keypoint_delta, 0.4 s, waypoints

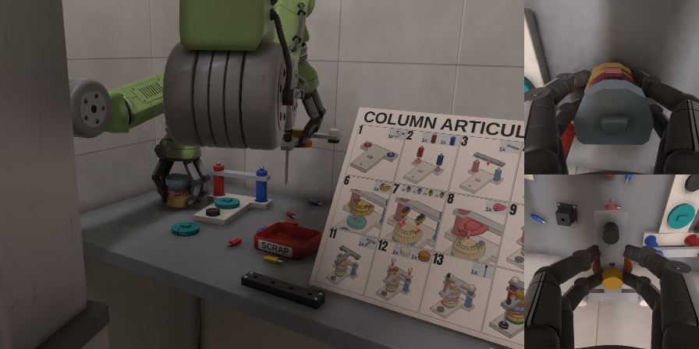R 70 173 977, 10 97 24, -92 0 39, 22, tips 19 -18 147, 18 20 146, -18 19 146, -18 -18 146. L -183 342 1092, 0 100 0, -93 0 37, 44, tips 19 29 146, 18 -30 146, -18 -36 147, -18 36 146. Base. Camera 364, 0 25 97, 100 -1 0

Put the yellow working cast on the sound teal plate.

R499499499487499507515499495t500521491i499468485m499468484r499531483 L536464488514499494487499505t500485496i500523493m500526493r500474493 B500500500
